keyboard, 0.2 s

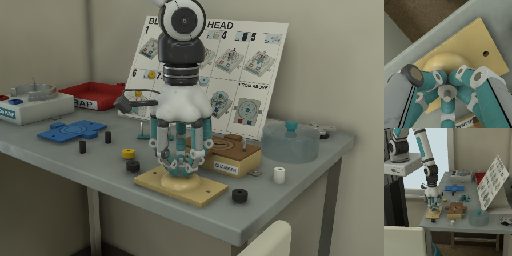R -15 295 706, 0 100 0, 58 0 81, 17, tips 0 -16 146, 14 -5 146, 9 13 146, -10 14 146, -16 -5 147. Base. Camera 337, 1 30 95, 100 -2 0

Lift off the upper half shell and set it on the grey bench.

> x12 thumb 0 -17 9 index 23 -7 14 middle 15 18 14 ring -13 22 15 little -24 -8 15
